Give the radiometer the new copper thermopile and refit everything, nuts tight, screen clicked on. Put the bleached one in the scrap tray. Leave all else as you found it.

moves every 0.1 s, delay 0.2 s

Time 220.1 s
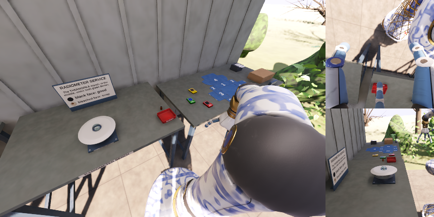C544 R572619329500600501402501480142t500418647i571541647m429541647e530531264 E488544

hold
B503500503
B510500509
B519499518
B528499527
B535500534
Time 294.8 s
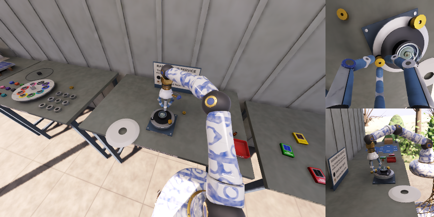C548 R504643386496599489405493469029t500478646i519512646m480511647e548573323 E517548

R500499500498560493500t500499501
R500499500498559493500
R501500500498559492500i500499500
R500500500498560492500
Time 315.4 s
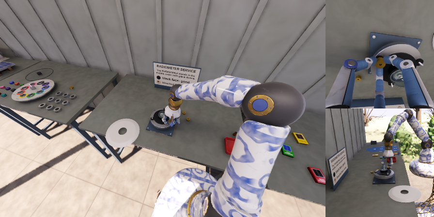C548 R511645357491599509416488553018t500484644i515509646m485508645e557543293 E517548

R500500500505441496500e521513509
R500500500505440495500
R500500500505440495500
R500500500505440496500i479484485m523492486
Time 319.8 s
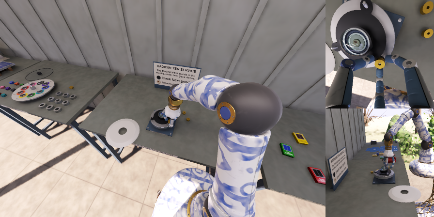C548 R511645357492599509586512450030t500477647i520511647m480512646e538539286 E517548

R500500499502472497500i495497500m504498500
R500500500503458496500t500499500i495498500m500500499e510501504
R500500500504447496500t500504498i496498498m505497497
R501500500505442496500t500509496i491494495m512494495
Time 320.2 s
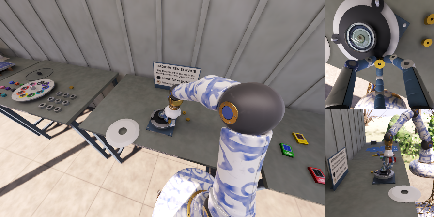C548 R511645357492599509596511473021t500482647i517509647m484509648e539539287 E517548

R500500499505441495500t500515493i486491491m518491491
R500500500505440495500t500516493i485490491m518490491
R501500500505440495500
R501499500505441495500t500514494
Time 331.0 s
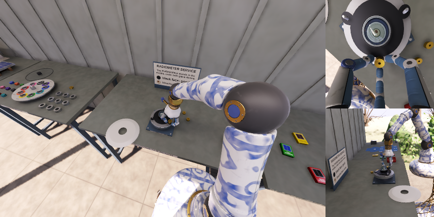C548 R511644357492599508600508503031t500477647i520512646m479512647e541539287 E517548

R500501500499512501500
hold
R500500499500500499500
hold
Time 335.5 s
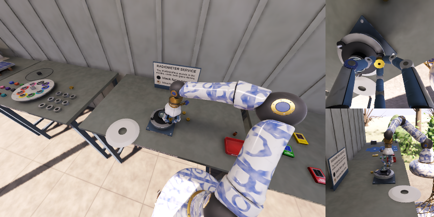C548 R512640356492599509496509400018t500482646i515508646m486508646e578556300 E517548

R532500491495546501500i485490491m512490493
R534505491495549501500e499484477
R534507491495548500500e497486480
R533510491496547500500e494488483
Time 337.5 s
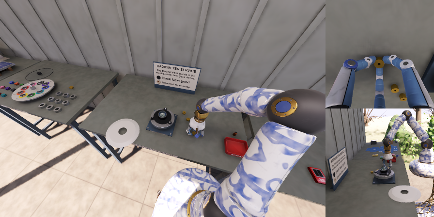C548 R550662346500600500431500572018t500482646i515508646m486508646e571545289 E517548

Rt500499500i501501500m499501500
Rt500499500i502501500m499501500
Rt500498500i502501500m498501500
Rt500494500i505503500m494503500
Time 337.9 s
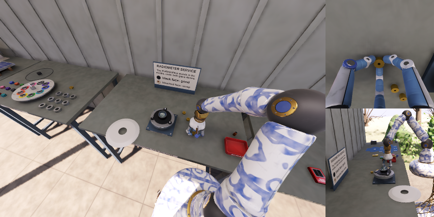C548 R550662346500600500431500572021t500480646i516508646m484508647e571545289 E517548

Rt500489500i510506500m489506500
Rt500485500i514508500m486509500
Rt500483500i516510500m484510500
Rt500485500i514509500m485509500
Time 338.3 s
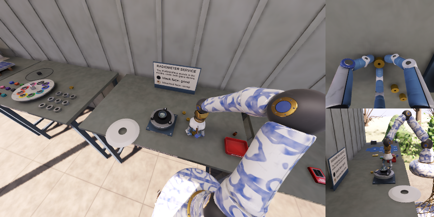C548 R550662346500600500431500572033t500474647i521511646m479511647e571545289 E517548

Ri510506500m490506500
hold
hold
hold
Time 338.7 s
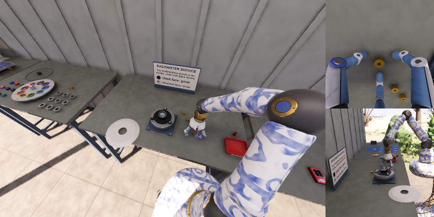C548 R550662346500600500431500572068t500457647i536520646m464521647e571545289 E517548

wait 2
R500497500
R500494500
R500490500
R499486500
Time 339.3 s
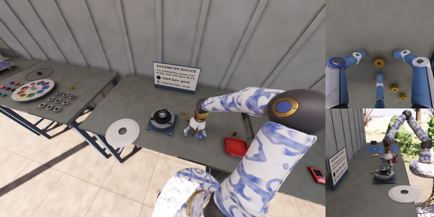C548 R550661346500600500431500572075t500455647i539522646m461523647e571545289 E517548

R496476502e498493488
R491466504
R480460509
R467460515
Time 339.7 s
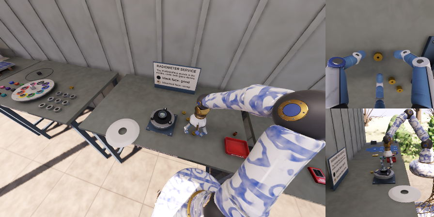C548 R548653346500600500431500572075t500454647i539522646m461523647e569542285 E517548

R458466520
R453474521
R450480523
R449485524
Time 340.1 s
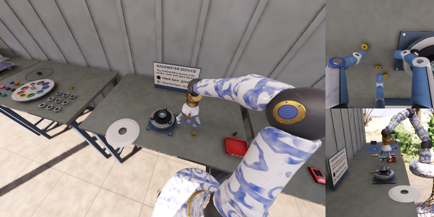C548 R534637353500600500431500572075t500454647i539522646m461523647e563540284 E517548

R448490524
R449495523
R454502520501500500500e479520530
R464510516
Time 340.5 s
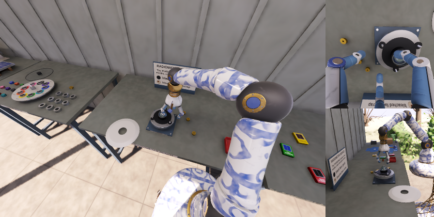C548 R512631363500600499431500572075t500454647i539522646m461523647e556545296 E517548

R480518509
R494524503
R501524500
R501519500
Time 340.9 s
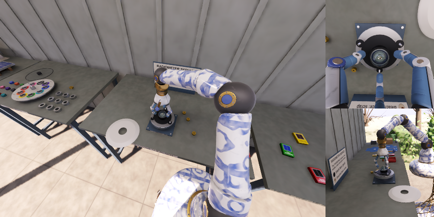C548 R499637369500600500431501572075t500454647i539522646m461523647e548553307 E517548

R500513500
R500508500
hold
hold
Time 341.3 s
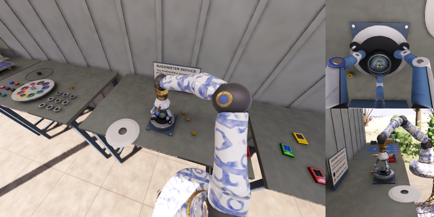C548 R499644369500600500431500572075t500454647i539522646m461523647e548555310 E517548

hold
Rt500505500i496498500m504497500
hold
R500499499t500505500i496498500m504497500
Rt500505500i496498500m505498500
Rt500505500i496498500m505498500
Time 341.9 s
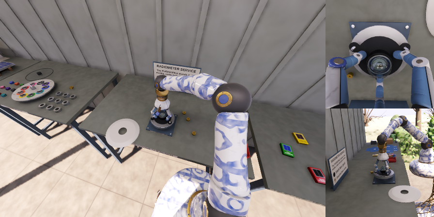C548 R499645369500600500431500572069t500458647i537521646m463521647e548556310 E517548

Rt500505500i496498500m505498500
Rt500505500i496498500m505497500
Rt500500499i496498500m500499500
Rt500501499i499500500m502499499
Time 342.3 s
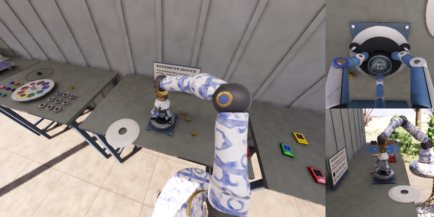C548 R499645369500600500431500572059t500463647i533519646m468519647e548555309 E517548

Rt500506499i494497499m507496498
Rt500511498i490494497m513492496
Rt500513497i486492495m516491495
hold
Rm515491495
Ri487492496
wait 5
R500498500
R500495500
R500488500
R501482500
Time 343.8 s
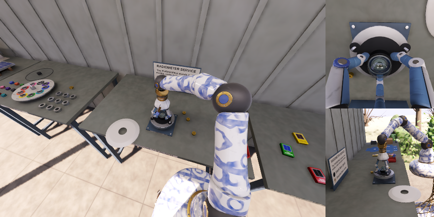C548 R499645369500600500431500572056t500465647i531518646m469519647e548555309 E517548

R500474500
R500468500
R509469501
R526478504
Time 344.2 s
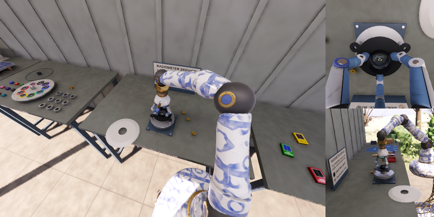C548 R499635369500600500431500572056t500465647i531518646m469518647e548553307 E517548

R542488508e522496493
R553497509m514490495
R559503510
R560506510
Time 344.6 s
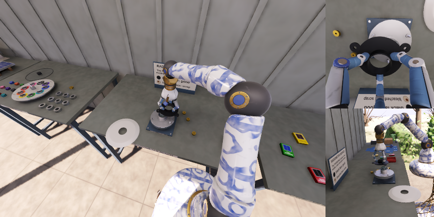C548 R512627371500600501431499572056t500465647i531518646m469518647e553550303 E517548

R560510510
R558514510
R557518510
R556522510
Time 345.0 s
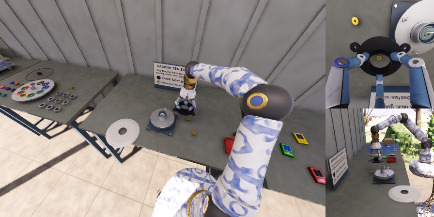C548 R538631376500600500431500572056t500465647i531518646m469518647e564550301 E517548

R551528509e525517506
R547536507
R536540506500501500500
R523541504
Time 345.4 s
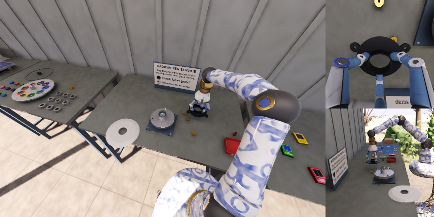C548 R561642380500600500431500572056t500465647i531518646m469518647e575556302 E517548

R511534502
R503522500
R500513499
R499507500
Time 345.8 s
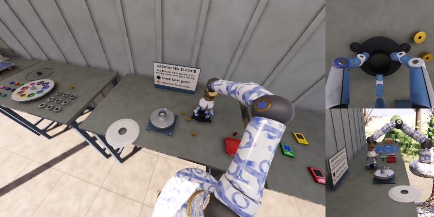C548 R571658381500600500432500573056t500465647i531518646m469518647e581564306 E517548

R499503500
hold
hold
R500500500
hold
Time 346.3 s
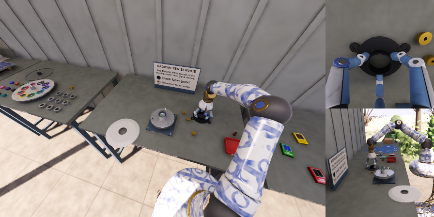C548 R571661381500600500432500573055t500465647i531518646m469518646e581565307 E517548

R500500500
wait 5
Rt500508498i491494497m510493497
R500501500t500502499i497498499m503498499
R500502500t500499500i501500500m499500500
Rt500499500i501501500m499501500
Rt500498500i502501500m498501500
Rt500498500i502501500m498501500
Rt500494500i505503500m494503500
Rm494504500
Rm493504500
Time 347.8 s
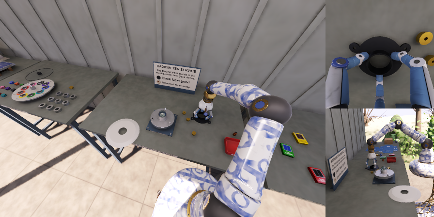C548 R571661381500600500432500573061t500462647i533519646m467519646e581566307 E517548

hold
Rm496502501
hold
R500499500
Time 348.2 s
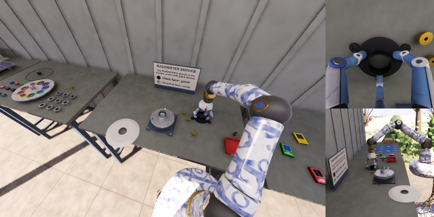C548 R571661381500600500432500573071t500457647i537521646m462522646e581566307 E517548

R500497500
R500494500
R500488500m502499500
R498482500
R493472499
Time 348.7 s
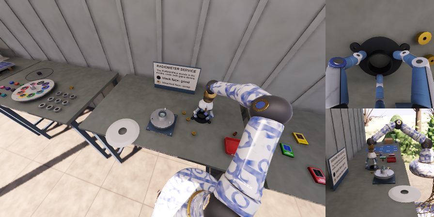C548 R571660381500600500432500573073t500457647i537522646m460523647e581565307 E517548

R486465497m502499500
R472463495
R458464493
R450470491
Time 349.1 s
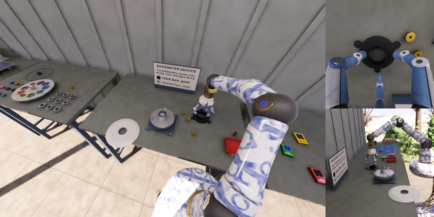C548 R567649381500600500432500573072t500457647i537522646m461522647e578560304 E517548

R446477490
R443482491e479491499
R442486490
R443490490
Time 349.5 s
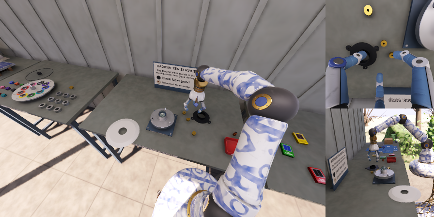C548 R547636377500600500432500573071t500457647i537522646m462522647e568552301 E517548

R442493490
R442496490
R444500490
R451506491
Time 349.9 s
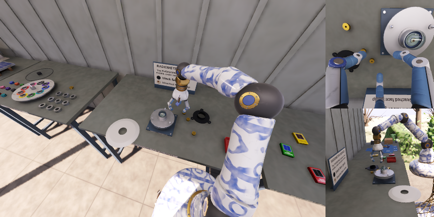C548 R522631373500600500432500573071t500457647i537522646m462522647e558550302 E517548

R462512493
R480519496
R494524499e500509509
R501522501
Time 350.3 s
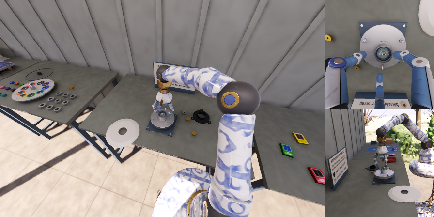C548 R501633369500600500432500573071t500457647i537522646m462522647e548552306 E517548

R501518501
R500512499
R500507499
hold
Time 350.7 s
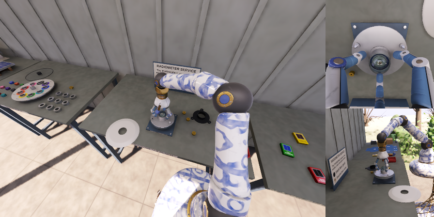C548 R499642369500600500432500573071t500457647i537522646m462522647e548555309 E517548

hold
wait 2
R501499501t500503500i498498500m503498499
Rt500505500i496498500m505497499
R501500501t500505500
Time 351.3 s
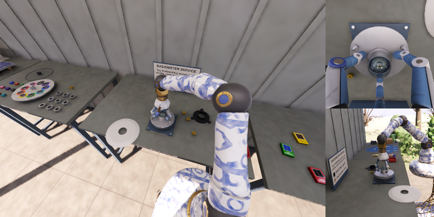C548 R499644369499600500432500573071t500457647i537522646m462522647e548555309 E517548

Rt500505500i496498500m504498500
Rt500505500i496498500m504498500
Rt500505500i496498500
Rt500505500i496498500m504498500
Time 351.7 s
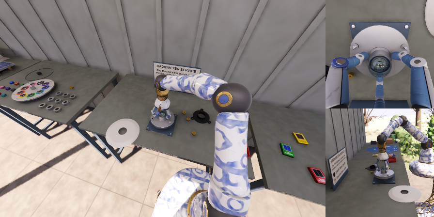C548 R499644369499600500432500573060t500462647i533519646m467519646e548555310 E517548

Rt500505500i496498500m503498500
Rt500505500i496498500m503498500
R500499500t500500499i501500500m500499500
R500497500t500503499i497497499m504498499
R500493500t500507498i492495498m508495498
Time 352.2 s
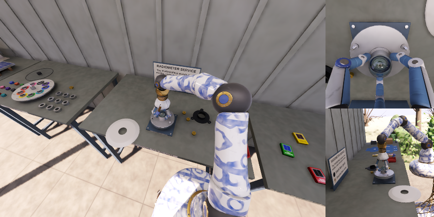C548 R499644369499600500432500573051t500468647i529518646m471517646e548555310 E517548

R500487500t500510497i488493496m511494496
R500481500
R500475500
R502472497
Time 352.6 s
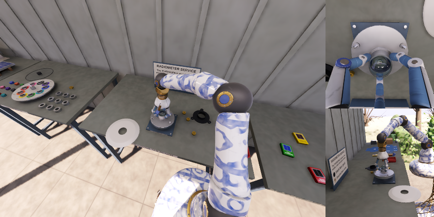C548 R499641369500600500431500573049t500469646i529517646m472516646e548554309 E517548

R510478486
R520487473
R529498463
R533508457e517476460
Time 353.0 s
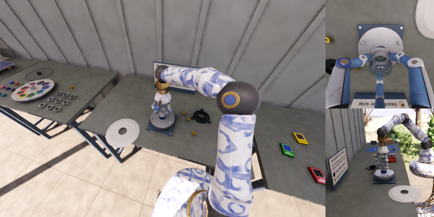C548 R501631367499600500431500573049t500469646i529517646m472516646e549550303 E517548

R534517455
R533523456
R529532462
R525539468
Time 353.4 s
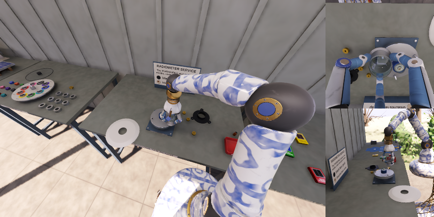C548 R512633352500600501431499573049t500469646i529517646m472516646e555539286 E517548

R517540479
R509538488
R503528495
R501517498
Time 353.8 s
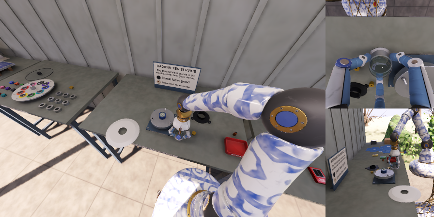C548 R525650336500600500431499573049t500469646i529517646m472516646e557537281 E517548

R500509499
R500505500
R500502501
hold
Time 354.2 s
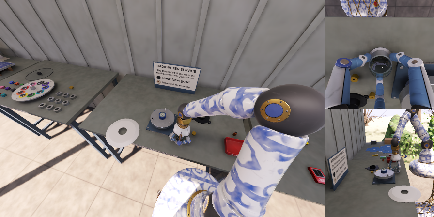C548 R525659334500600500431500573049t500469646i529517646m472516646e558540286 E517548

hold
Rt500506498i491496497m508497498
Rt500502499i497499499m503499499
Rt500499500i501500500m499500500
Rt500499500i501501500m499500500
Rt500498500i501501500m498501500
Rt500498500i502501500m498501500
Rt500494500i504502500m495503500
hold
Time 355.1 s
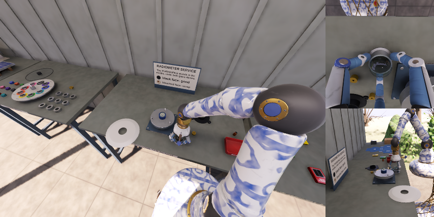C548 R525660335500600500431500573053t500467646i531518646m470517646e558540287 E517548

Ri502501500
Rt500498500m499501501
hold
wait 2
R500497500
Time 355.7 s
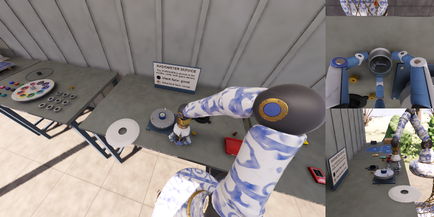C548 R525660335500600500431500573063t500461646i534519646m466520646e558540287 E517548

R500494500
R500488500
R500482500
R500477499
R499472501
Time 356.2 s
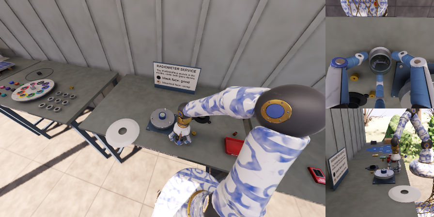C548 R525657335500600500431500573063t500461646i534519646m466520647e558539284 E517548

R496470506
R491470513e499498495
R482474523e502505512
R475478533e502511527
